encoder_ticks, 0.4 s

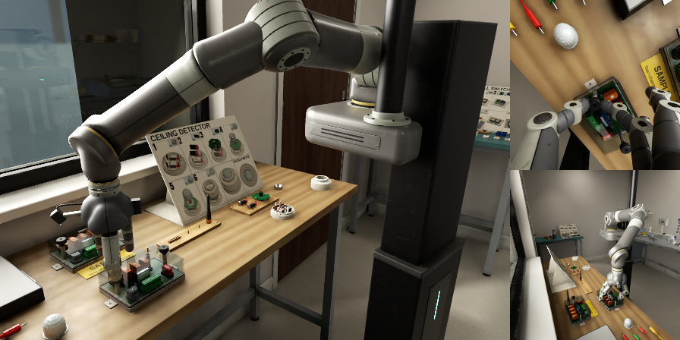R joints -101 78 -52 76 47 68 40, 270 614 82, 0 0 -100, 92 -38 0, 18, tips 0 -22 175, 30 95 176, 0 19 178, -30 95 177. Torso joints 963. Base. Camera -462 858 550, 71 -62 -32, -66 -75 1
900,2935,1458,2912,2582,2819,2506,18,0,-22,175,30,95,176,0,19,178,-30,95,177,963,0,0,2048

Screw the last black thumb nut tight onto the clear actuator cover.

907,2925,1475,2912,2566,2807,2462,29,0,-28,176,30,102,173,0,26,179,-30,102,174,962,0,0,2048
